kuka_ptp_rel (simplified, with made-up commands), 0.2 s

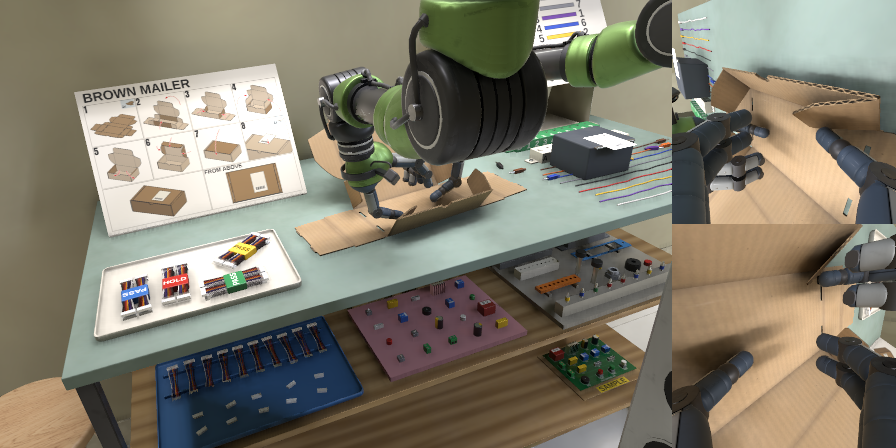R joints -20 12 69 3 -80 -73, 498 35 43, -2 69 -72, -3 72 69, 59, tips 0 -38 145, 12 38 146, -12 38 146. L joints -1 -5 91 6 -86 -85, 433 102 62, 5 -72 -69, -4 69 -72, 60, tips 0 39 145, 12 -38 146, -12 -38 146. Torso joints 760. Base. Camera -289 479 443, 84 -27 -47, -34 -94 -8

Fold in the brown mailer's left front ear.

R: GRIP(89.8)
L: PTP_REL {A1 4.20, A2 0.29, A3 0.57, A4 1.60, A5 -1.23, A6 -2.34}
L: GRIP(60.7)
